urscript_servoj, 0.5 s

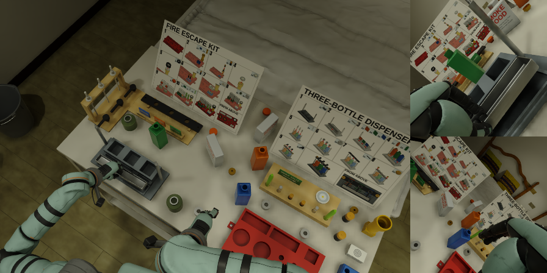R joints 144 40 -73 118 -119 115 -108, 339 48 336, 0 0 -100, 100 0 0, 81, tips 13 -10 103, 18 89 104, 3 90 105. L joints -16 54 30 130 76 -73 29, 398 436 58, 16 4 -99, -98 10 -16, 0, tips 13 -34 104, 17 -45 105, 4 -44 105. Torso joints 169. Base. Camera 198 -53 1192, 39 24 -89, 53 -85 0
servoj([2.5098, 0.6903, -1.2718, 2.0524, -2.0698, 2.0078, -1.8873]) # right
rq_move(0) # right
set_thumb([0.013, -0.010, 0.103]) # right
set_index([0.018, 0.089, 0.104]) # right
set_middle([0.003, 0.090, 0.105]) # right
servoj([-0.2737, 0.9508, 0.5272, 2.2682, 1.3205, -1.2655, 0.5064]) # left
rq_move(255) # left
set_thumb([0.013, -0.034, 0.104]) # left
set_index([0.017, -0.045, 0.105]) # left
set_middle([0.004, -0.044, 0.105]) # left
set_torso([0.169])
set_base([0.000, 0.000, 0.0000])

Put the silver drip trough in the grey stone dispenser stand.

servoj([-0.2778, 0.9117, 0.5053, 2.2577, 1.2842, -1.2235, 0.4377]) # left
set_thumb([0.013, -0.049, 0.098]) # left
set_index([0.017, -0.035, 0.100]) # left
set_middle([0.004, -0.037, 0.101]) # left
set_base([0.000, 0.000, -0.0001])
